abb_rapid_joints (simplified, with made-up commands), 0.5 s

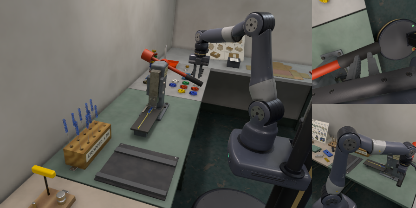R joints 44 28 77 1 75 48, 394 -319 212, 1 0 -100, -100 3 -1, 18. Torso joints 462. Base. Camera 330 963 660, 20 -87 -46, -96 -26 6
MoveAbsJ [44.0,27.7,76.7,0.6,75.3,47.8], v10, fine, tool0;
g_MoveTo 17.9;
Set_torso [461.7];
Set_base [0.0,0.0,0.0];

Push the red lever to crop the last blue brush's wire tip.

MoveAbsJ [43.7,24.8,63.2,0.0,91.9,48.4], v300, fine, tool0;
g_MoveTo 17.7;
Set_base [0.0,0.1,0.0];
